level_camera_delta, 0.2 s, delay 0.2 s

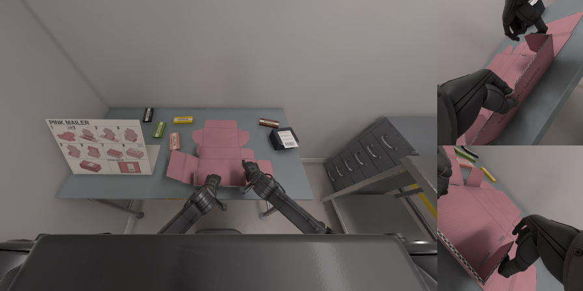R 129 667 293, -4 98 20, -20 -21 96, 29, tips 12 11 91, 13 67 91, 5 37 62, -8 34 56, -18 33 50. L -11 687 234, 0 99 14, -32 13 -94, 0, tips 14 -32 104, 17 -43 106, 4 -40 104, -10 -38 102, -24 -40 92. Base. Head 0 56. Camera 736, 0 83 56, 100 0 0

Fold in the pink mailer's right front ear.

R448502489499451501499t501500499i500500500m500500500r500500500l500500500 L500504499499500500500t502475487i499519490m500504498l500500500 B500500500
